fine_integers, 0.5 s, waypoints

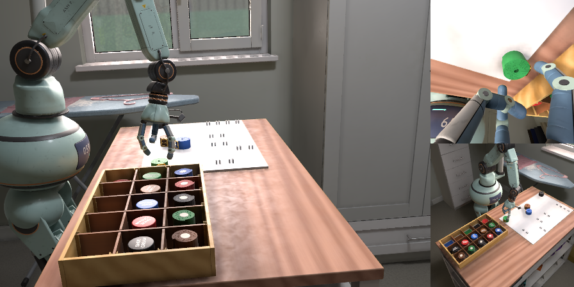R 317 -77 67, -20 -21 -96, -2 -98 22, 56, tips 0 28 103, 60 35 147, -8 5 147. Base. Camera 441 -1333 475, 6 95 -30, 100 -8 -4
31676,-7653,6679,29102,-599,-2967,5574,0,2846,10276,5994,3456,14688,-850,520,14655,0,0,0

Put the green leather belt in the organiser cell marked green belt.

31677,-7648,3961,29038,-701,-2893,5547,0,2812,10208,5994,3446,14685,-807,575,14581,-21,-30,0
